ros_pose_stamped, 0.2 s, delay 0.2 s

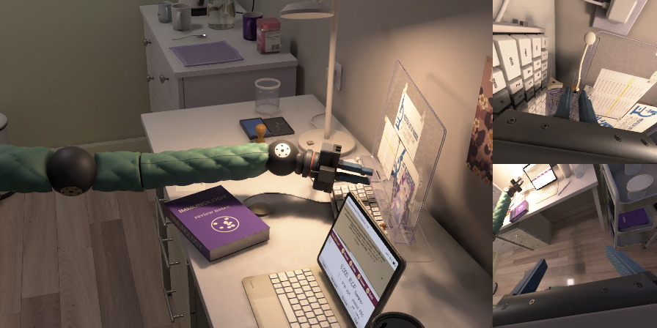R 507 -515 238, 61 45 -65, 39 -89 -25, 110. L 1289 412 96, 97 -18 -13, 14 1 99, 15. Camera 1032 -911 860, -2 87 -48, 100 2 0
right_pose: {position: {x: 0.5073, y: -0.5153, z: 0.2379}, orientation: {x: -0.898, y: -0.138, z: -0.368, w: 0.196}}
right_gripper: {position: 0.1100}
left_pose: {position: {x: 1.2888, y: 0.4121, z: 0.0962}, orientation: {x: 0.571, y: 0.491, z: 0.413, w: 0.512}}
left_gripper: {position: 0.0148}

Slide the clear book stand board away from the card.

right_pose: {position: {x: 0.5075, y: -0.5150, z: 0.2378}, orientation: {x: -0.899, y: -0.137, z: -0.368, w: 0.195}}
left_pose: {position: {x: 1.2853, y: 0.4235, z: 0.0955}, orientation: {x: 0.574, y: 0.488, z: 0.411, w: 0.514}}
left_gripper: {position: 0.0000}
